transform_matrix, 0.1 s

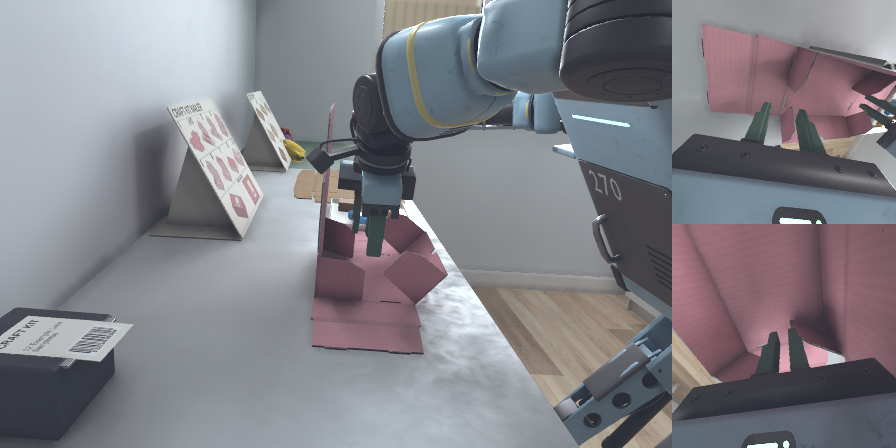R 494 -182 69, 5 -1 -100, 100 -4 5, 13. L 496 67 123, -2 -34 -94, -3 -94 34, 35. Base. Camera 573 792 343, -3 -96 -27, -100 1 6
right matrix: 0.036 0.998 0.050 0.494 0.999 -0.036 -0.009 -0.182 -0.007 0.051 -0.999 0.069; gripper: 0.013
left matrix: 1.000 -0.026 -0.015 0.496 -0.030 -0.941 -0.337 0.067 -0.006 0.337 -0.941 0.123; gripper: 0.035
base: 0.000 0.000 0.000

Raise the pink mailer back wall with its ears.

right matrix: 0.036 0.998 0.047 0.494 0.999 -0.035 -0.008 -0.182 -0.007 0.047 -0.999 0.068
left matrix: 1.000 -0.031 0.000 0.493 -0.030 -0.943 -0.332 0.065 0.011 0.331 -0.943 0.123
